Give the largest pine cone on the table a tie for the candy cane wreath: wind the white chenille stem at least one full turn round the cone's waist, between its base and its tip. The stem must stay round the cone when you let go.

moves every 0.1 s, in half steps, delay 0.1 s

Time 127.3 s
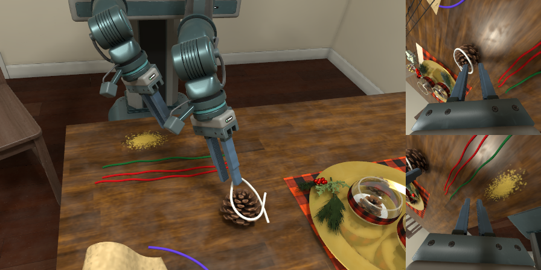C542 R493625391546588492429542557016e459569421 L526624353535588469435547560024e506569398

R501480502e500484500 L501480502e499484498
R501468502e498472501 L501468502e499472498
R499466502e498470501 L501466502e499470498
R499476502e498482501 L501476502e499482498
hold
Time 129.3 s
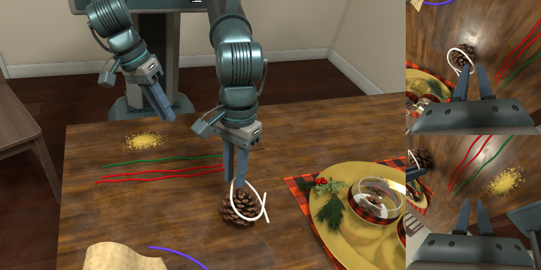C542 R493619391546588492429542557016e459563421 L528625353511598487428517567018e521563387

L501496502
L498496501500500500500
hold
L501496502
hold
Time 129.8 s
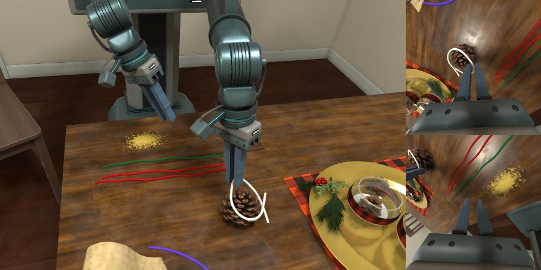C542 R493619391546588492429542557016e459563421 L528625353511598487428517567008e520563387

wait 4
L501496502500500500503
L501496502500500500503
L501496502500500500503
L498496501500500500497
hold
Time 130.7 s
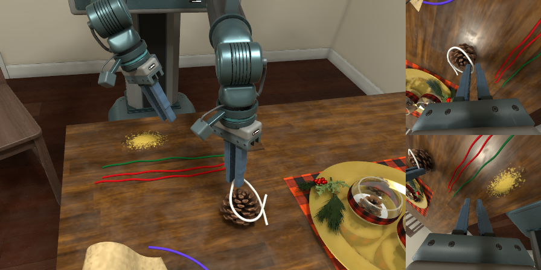C542 R493619391546588492429542557016e459563421 L528625353511598487428517568007e521563387

L501496502500500500497
hold
L501496502500500500504
hold
hold
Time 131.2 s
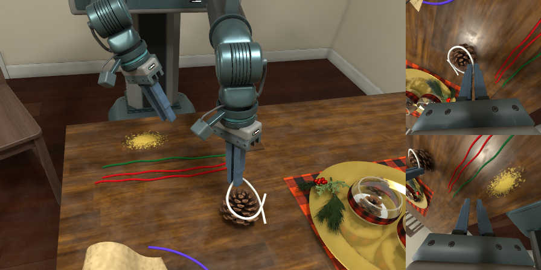C542 R493619391546588492429542557016e459563421 L528625353511599487428517568004e521563386

R501492502499502496500 L499494504491500499500
R501488502500502492500 L497490505483500499497
R499486502499502490500 L498486507480500498500
R498486501499502490500 L497486505480500498500
R501486502500502492500 L497484505480502498500
